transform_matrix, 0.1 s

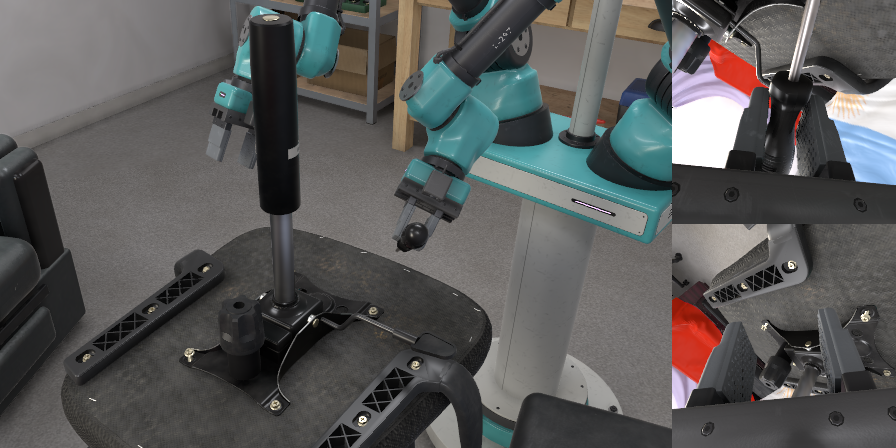R 713 -260 973, 48 -1 -88, -86 21 -47, 49. L 633 38 911, 75 8 -66, -42 83 -37, 24. Camera 1319 519 1450, -63 -57 -53, -67 74 0
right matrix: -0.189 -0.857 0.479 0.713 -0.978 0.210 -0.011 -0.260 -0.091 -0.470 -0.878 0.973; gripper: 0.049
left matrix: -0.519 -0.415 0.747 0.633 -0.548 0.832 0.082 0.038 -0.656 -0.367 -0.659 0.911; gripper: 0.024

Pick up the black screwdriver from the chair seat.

right matrix: -0.202 -0.857 0.474 0.711 -0.973 0.230 0.000 -0.257 -0.109 -0.461 -0.881 0.975
left matrix: -0.563 -0.112 0.819 0.640 -0.271 0.961 -0.055 0.030 -0.781 -0.253 -0.571 0.927; gripper: 0.000
